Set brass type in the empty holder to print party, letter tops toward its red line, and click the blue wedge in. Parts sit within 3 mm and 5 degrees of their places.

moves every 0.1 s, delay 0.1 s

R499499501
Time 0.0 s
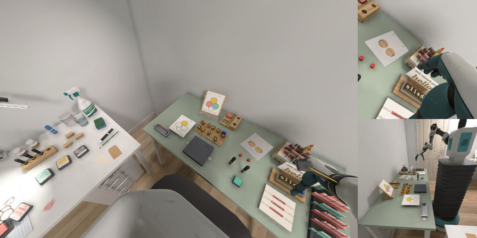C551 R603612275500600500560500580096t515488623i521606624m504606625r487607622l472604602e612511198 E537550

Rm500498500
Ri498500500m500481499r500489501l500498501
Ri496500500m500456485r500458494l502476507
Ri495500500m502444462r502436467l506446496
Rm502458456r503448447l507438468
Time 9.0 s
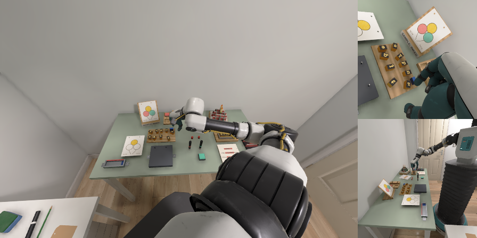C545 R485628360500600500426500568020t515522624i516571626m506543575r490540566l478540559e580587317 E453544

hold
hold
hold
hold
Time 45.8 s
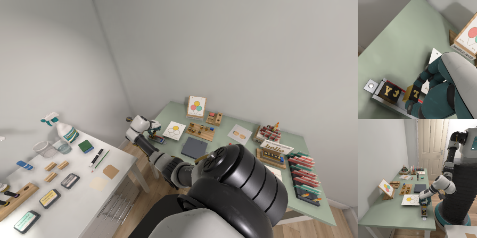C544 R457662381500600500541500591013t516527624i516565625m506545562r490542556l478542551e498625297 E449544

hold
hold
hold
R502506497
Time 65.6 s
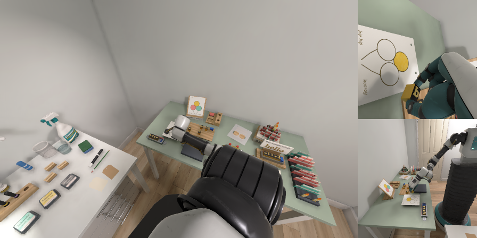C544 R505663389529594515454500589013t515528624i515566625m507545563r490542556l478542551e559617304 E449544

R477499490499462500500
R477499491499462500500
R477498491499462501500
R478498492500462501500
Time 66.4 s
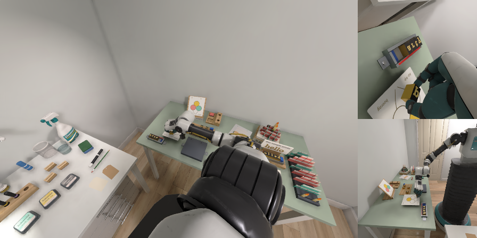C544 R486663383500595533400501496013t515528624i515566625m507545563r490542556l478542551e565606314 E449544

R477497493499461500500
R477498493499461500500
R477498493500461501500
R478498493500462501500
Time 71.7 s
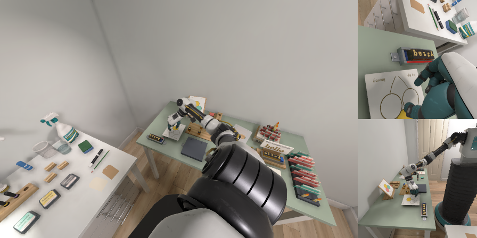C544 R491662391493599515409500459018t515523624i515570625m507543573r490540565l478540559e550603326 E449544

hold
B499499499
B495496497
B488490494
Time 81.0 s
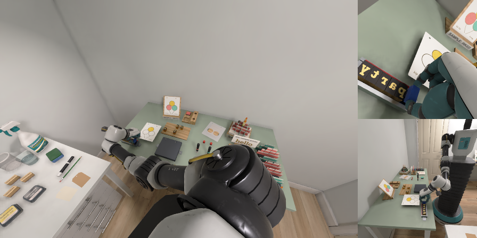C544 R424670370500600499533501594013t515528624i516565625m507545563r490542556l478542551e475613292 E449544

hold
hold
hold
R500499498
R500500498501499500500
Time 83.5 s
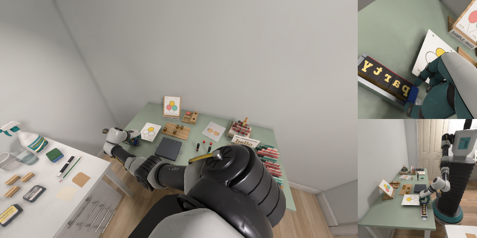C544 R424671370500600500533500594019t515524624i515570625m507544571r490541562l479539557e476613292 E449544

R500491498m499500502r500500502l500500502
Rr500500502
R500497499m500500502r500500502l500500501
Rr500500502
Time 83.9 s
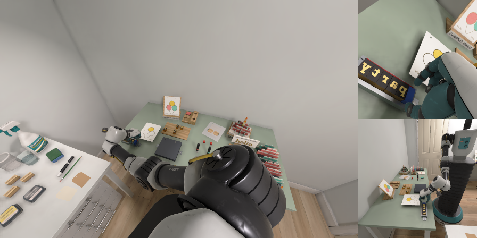C544 R424670370500600500533500595019t515524624i516570625m506544573r490541566l479539560e476613292 E449544

Rm500499501
hold
hold
Rm500500501
R501499499
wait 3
Rt500512500i500489500
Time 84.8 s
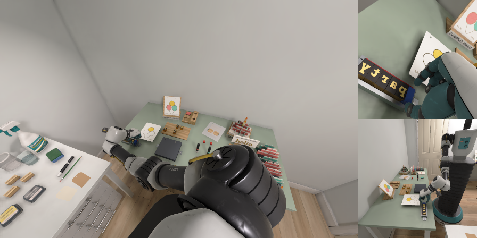C544 R425670370500600500533500595018t515524624i516570625m506543574r490541566l479539560e476613292 E449544

hold
Rt500511500i500488500
Rt500504499i500495499m500500499
Rt500502500i500497500m500501500
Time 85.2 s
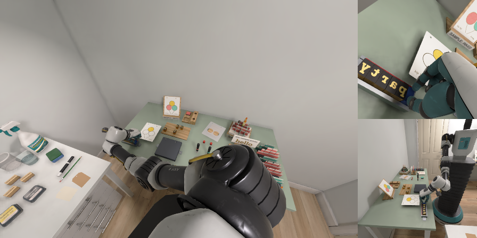C544 R425670370500600500533500595001t515535624i516559626m506543574r490541566l479539560e476613292 E449544

Rt501505498i501495498m500500499l500500499
R500499499t500501500i500499500m500500501l501500500
R499501499t501505498i501495498m500500499r500500499l500500499
R499503499t500497501i500503501m500500501r500499500l500500501
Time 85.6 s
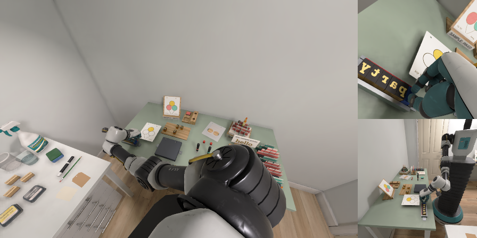C544 R425670370500600500533500595000t515538623i516555625m506544574r490541566l479539559e476613292 E449544

R500504499t500504499i500496499m500500499r500500499l500500499
R501506498t500509497i501492497m500500497r500500497l501500497
R501508498t501513495i502488495l501500497
R501510498m500500497r500500497
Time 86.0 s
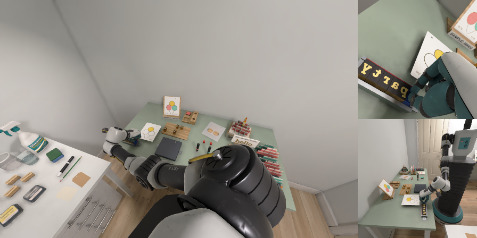C544 R424671371500600500533500594000t516541623i517552624m506544572r490540564l479539558e475613293 E449544

R501512498m500500497r500500497l501501498
R502512498m500500497l501501498
Rt502511496i502490496m500500497r500500497l500500498
Rm500500497r500500497l500500498
Rm500500497l500500498
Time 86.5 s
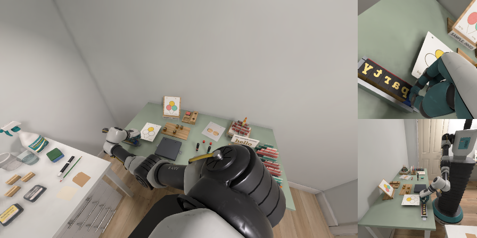C544 R423671372499600501533500595000t515542622i517551623m506544568r490540560l479540554e474612294 E449544

Rm500500497r500501498l500501498
R502512498m500500497l500501498
R502514498r499501498
R502516498m500501498r499501499l500501499
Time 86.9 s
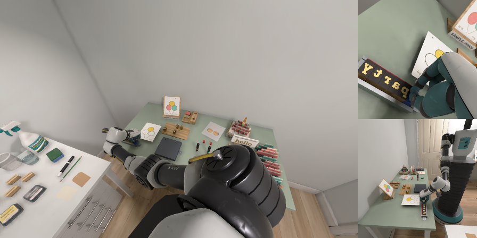C544 R423671372499600501533500595000t515542622i517551623m506544565r490541558l479541552e474612294 E449544

R503518497
R503520497r500502499
hold
hold
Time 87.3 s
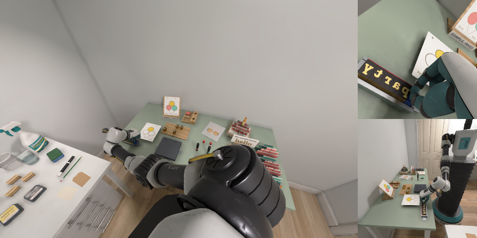C544 R423671372499600501533499595000t514542622i517551623m506545563r490543556l478541551e474612295 E449544

hold
R503522498
R503523498
R503524497
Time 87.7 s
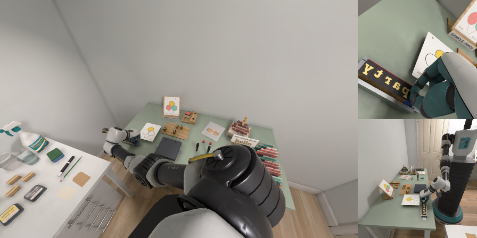C544 R422671373499600501533499595000t514542622i517551623m506545563r490543556l478542551e473611296 E449544

R503525497
hold
hold
R504510497
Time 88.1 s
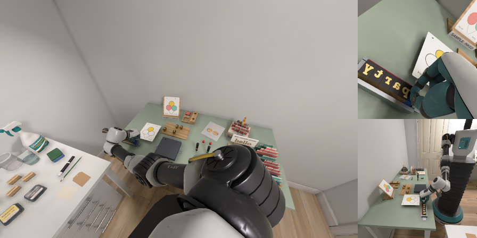C544 R422671373499600502533499595000t514542622i517551623m506545563r490543556l478542551e473611297 E449544

R504497497t502503499i500497498m500500502r500499502l500500501
R503493497t501491501i498510501m500499503r500499504l500499503
R502492497t501482502i498518502m500499509r500497507l501498507
R501494497t500482502i498518502m500499506r500498508l501498506
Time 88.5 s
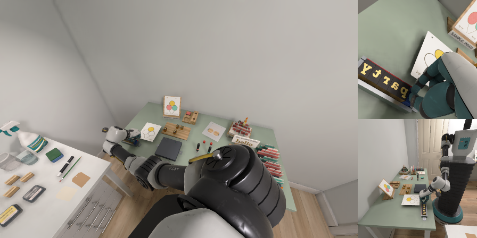C544 R425670370500600499533501594002t515535623i516559624m506544567r490541560l478540554e476613291 E449544

Rr500499505
R500502498m500500502r500500502l500500502
R500506499m500500502r500500501l500500502
R500508500m500500502r500500501
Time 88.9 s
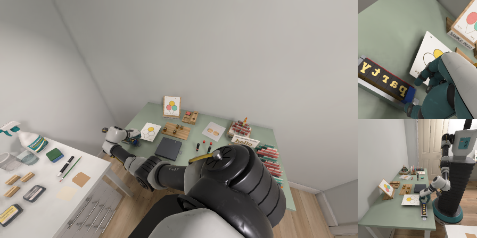C544 R424671370500600500533500595020t515523624i515571625m506544571r490540565l479539559e475613292 E449544

R500507500m500500502
hold
R500499498m500500502
R500498498
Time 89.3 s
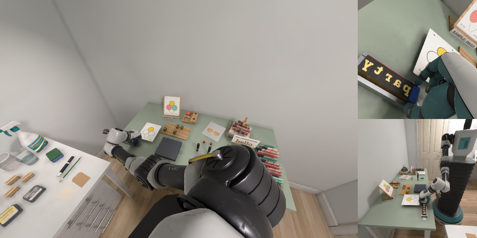C544 R424673370500600500533500595020t515522624i515571625m506544574r490540566l479539560e475613293 E449544

hold
hold
Rt500504500i500495500
hold
Rt500504500i500495500
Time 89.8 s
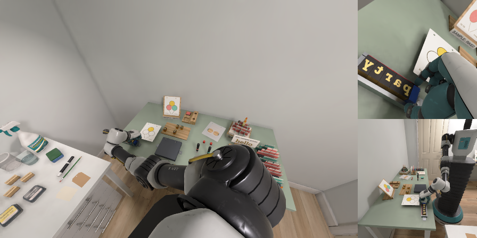C544 R424673370500600500533500595018t515524624i515569625m507544574r490540566l479539560e475613293 E449544

Rt500504500i500495500
Ri500495500
Rt500501500i500498500
Rt500505499i501493498m500500498r500500499l500500499
Rt501511497i502489496m500500497r500500497l501500497
Rt501512497i502487496m500500497
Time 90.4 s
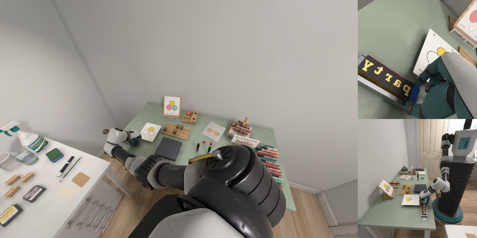C544 R424673370500600500533500595013t515527624i515566626m507544573r490540565l479539559e475613293 E449544

R500497498t501513497i502487497m500500497r500500497
R500496499i502487497m500500497r500500497l501500497
R500496499m500500497
Rm500500497r500500497
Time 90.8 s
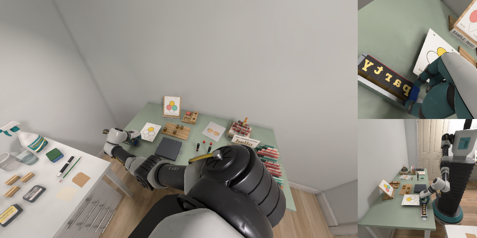C544 R424673370500600499533500595012t515528624i515565626m507544569r490540561l479539555e475613293 E449544

Rm500500497r500500497l500500498
hold
Rt500510497i501490497m500500498
Rt500503499i500497499m500500501r500500501l500500501
Rt500499500i500501500
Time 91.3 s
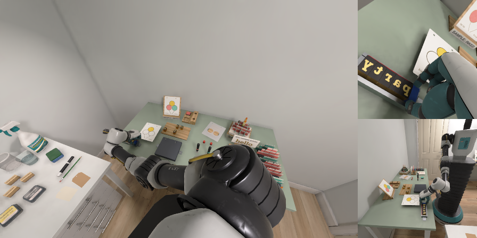C544 R425673370500600500533500594012t515527624i515565626m507544566r490540558l479539553e475613292 E449544

Rt500497500i500503500
Rt500495500i500505500
Rt500493500i500507500m500500502r500500502l500500502
Rt500496500i500505500m500500505l501499502
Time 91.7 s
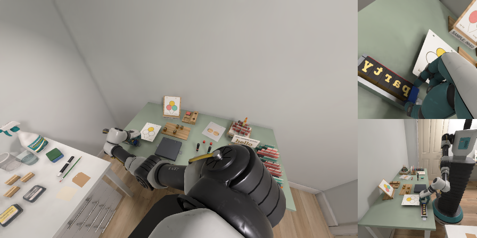C544 R424673370500600500533500595018t515523624i515569626m507544568r491540560l479539554e475613293 E449544

Rm499500505l501499503
R500497499m499500504r500500502l500500502
R500491498l500500502
R500483497m500500502r500500502
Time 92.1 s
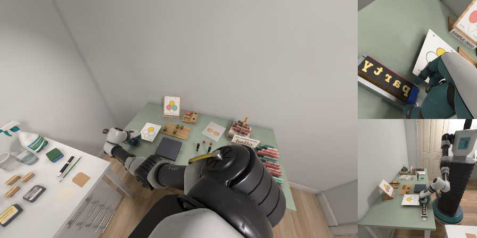C544 R424672370500600500533500594023t515520624i515573626m506544573r491540563l479539557e475613293 E449544

R497469490r500500502l500500502
R495457482
R494449480r499500502
R495451484500500499500
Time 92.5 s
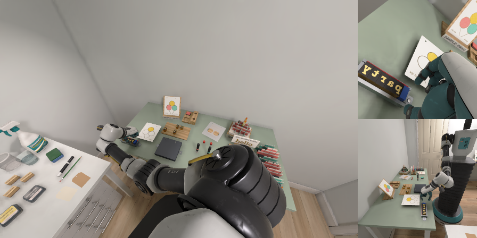C544 R423657365500600500533500595023t515520624i515574626m506544574r490540565l479539559e474614287 E449544

R497461491
R499474496
R500487499
R500494499
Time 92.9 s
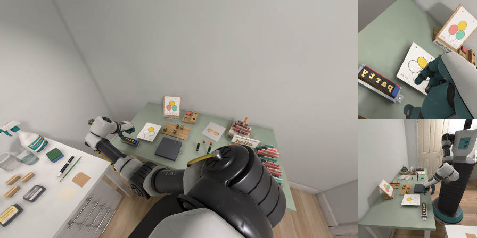C544 R422646363501600500533500595023t515520624i515574626m506544574r490540566l479539560e472613287 E449544

hold
hold
hold
hold
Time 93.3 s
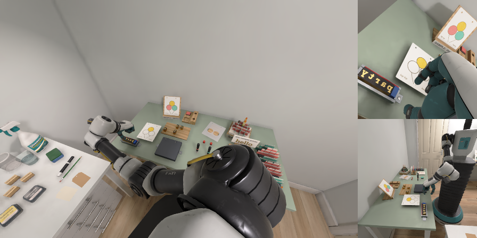C544 R422645363501600500533500595023t515520624i515574626m506544574r490540566l479539560e472612286 E449544

hold
hold
hold
hold
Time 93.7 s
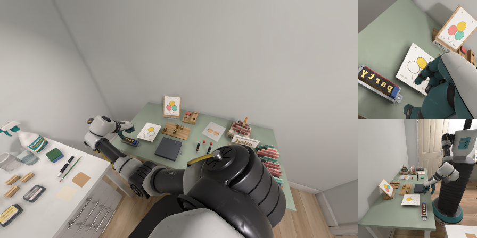C544 R422645363501600500533500595023t515520624i515574626m506544574r490540566l479539560e472612286 E449544

done
